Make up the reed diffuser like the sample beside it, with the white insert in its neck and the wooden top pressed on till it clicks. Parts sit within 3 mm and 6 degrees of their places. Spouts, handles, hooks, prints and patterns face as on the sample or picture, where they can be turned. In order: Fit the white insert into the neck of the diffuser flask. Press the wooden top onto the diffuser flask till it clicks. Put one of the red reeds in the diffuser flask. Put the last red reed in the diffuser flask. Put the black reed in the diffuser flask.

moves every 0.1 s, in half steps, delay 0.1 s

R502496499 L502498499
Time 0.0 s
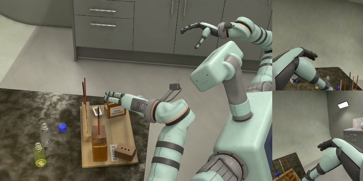C536 R559686595421552468451478584080t513490603i518589604m503590605e658711622 L498676483469553579593533514081t513510603i518411604m503411605e522705393

R502498499498500501500
R500500493491498501500
R497502488478494500500 L503496498
R494504480465492502500
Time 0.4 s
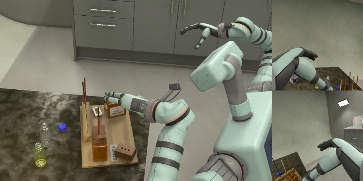C536 R559687594421550464450482585080t513490603i518589604m503590605e658711622 L498676483469554579593533514081t513510603i518411604m503411605e522705393

R491506472451490502500e500502500
R491504465435488501500e502500499
R490500463418488497500e501504502
R490494461403488496500e500504500
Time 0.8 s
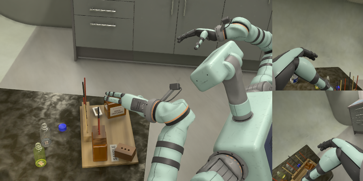C536 R556687586426524438443525578080t513490603i518589604m503590605e658712622 L498676483469554579593533514081t513510603i518411604m503411605e522705393

R491486465387488494500e502506499
R490476475373490487500e501508502
R491470487360492482500e498508501
R488466503348494475500e501510502
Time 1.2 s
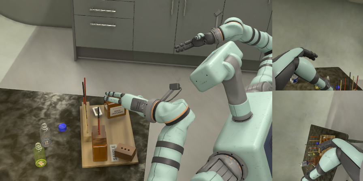C536 R554682580430474433443576531080t513490603i518589604m503590605e658713622 L498676483469554579593533514081t513510603i518411604m503411605e522705393

R484464526337496470500e501510502
R481470547329496466500e503510501
R477480566323496463500e498510501
R475496585320496463500
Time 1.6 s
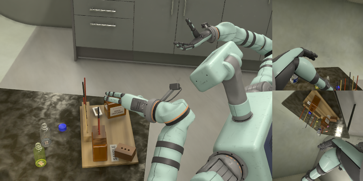C536 R549675590419441493462560429080t513490603i518589604m503590605e658715622 L498676483469553579593533514081t513510603i518411604m503411605e522705393

R473516596318496464500
R475538602319498468500
R479556604322502473500
R482572599328506479500e503510501
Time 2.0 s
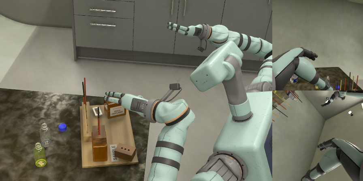C536 R542685616409506542464436432080t513490603i518589604m503590605e659719623 L498676483469554579593533514081t513510603i518411604m503411605e522705393

R489586590336512483500e500506500
R498594579348518487500
R504598567361524488500
R510596554378528491500
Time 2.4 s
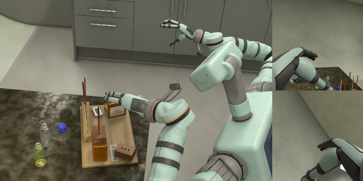C536 R540708634416553515454418533080t513490603i518589604m503590605e660722622 L498676483469554579593533514081t513510603i518411604m503411605e522705393

R513590540393530493500
R516580528411528493500
R518568519427526492500
R515554512444522492500
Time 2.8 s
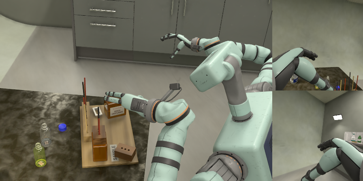C536 R544727640420559491464465586080t513490603i518589604m503590605e660724622 L498676483469554579593533514081t513510603i518411604m503411605e522705393

R512536507461516495500
R508520504479510497500
R504506502492506498500
R502498499
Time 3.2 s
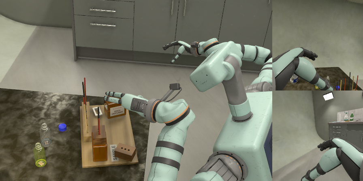C536 R545733642420559486471484594080t513490603i518589604m503590605e660724622 L498676483469554579593533514081t513510603i518411604m503411605e522705393

hold
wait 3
R503494498
R503492498
R503494498
